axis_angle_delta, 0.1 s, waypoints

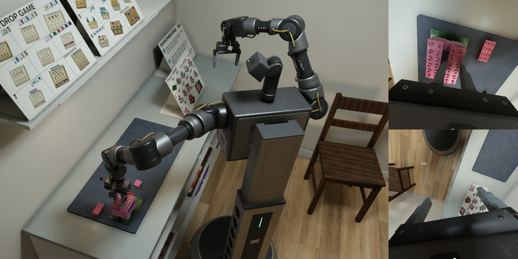R 453 61 1299, 0 0 -100, 0 100 0, 110. L -13 670 899, 0 0 -100, 52 85 0, 31. Base. Camera -1102 649 2266, 73 -21 -66, -22 -97 6

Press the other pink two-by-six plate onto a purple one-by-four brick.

right position: 0.0 0.0 0.0
left position: 0.0 0.0 -0.4; gripper: 0.0
base: 0.0 0.0 0.0
